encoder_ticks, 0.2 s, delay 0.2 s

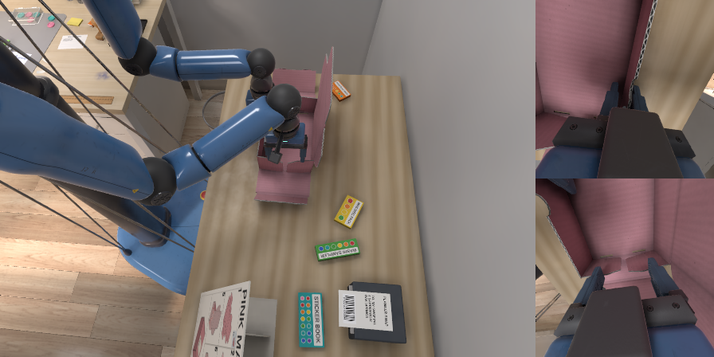R joints -32 12 89 -1 -100 -52, 447 10 825, 2 0 -100, 99 -11 2, 80. L joints -4 -7 99 10 -93 -92, 385 157 764, -2 -17 -99, -99 12 0, 24. Torso joints 708. Base. Camera 430 -446 1591, -4 45 -89, 100 -1 -5
1686,2180,3064,2040,908,1454,80,2004,1967,3179,2161,995,996,24,708,0,0,2048

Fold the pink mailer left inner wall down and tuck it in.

1692,2185,3042,2048,917,1448,80,2004,1968,3263,2163,910,1014,24,708,0,0,2048
